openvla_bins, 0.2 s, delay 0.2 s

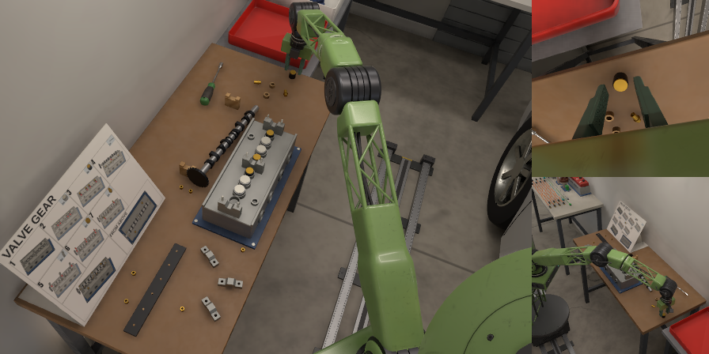R 103 -400 1753, -11 58 81, 92 36 -14, 42. Base. Camera 1205, 11 -58 -81

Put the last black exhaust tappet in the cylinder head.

128 128 128 128 128 128 32 128 128 128
